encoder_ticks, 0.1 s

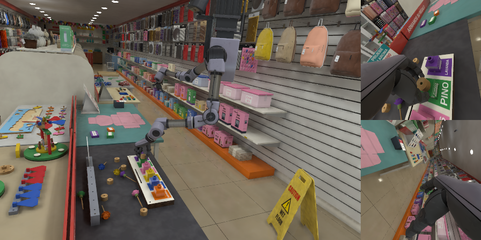R joints 40 38 49 158 69 -154, 541 -698 329, -35 -46 -82, 62 -77 16, 96, tips 15 -12 123, 26 105 124, 5 106 125, -16 106 122, -40 102 103. L joints -7 14 87 31 -48 -28, 417 327 90, -2 0 -100, -94 34 2, 37, tips 14 -20 124, 23 -72 125, 5 -73 125, -12 -42 59, -27 -38 54. Torso joints 696. Base. Camera 52 1654 745, 11 -95 -28, -99 -14 8
2498,2477,2611,3841,2829,300,96,15,-12,123,26,105,124,5,106,125,-16,106,122,-40,102,103,1972,2207,3043,2395,1505,1734,37,14,-20,124,23,-72,125,5,-73,125,-12,-42,59,-27,-38,54,696,0,0,2048

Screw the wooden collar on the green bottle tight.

2498,2477,2610,3840,2828,300,96,15,-12,123,26,105,124,5,106,125,-16,106,122,-40,102,103,1947,2124,3035,2071,1581,2134,38,15,-20,124,23,-73,125,5,-74,125,-12,-41,65,-27,-38,58,696,0,0,2048
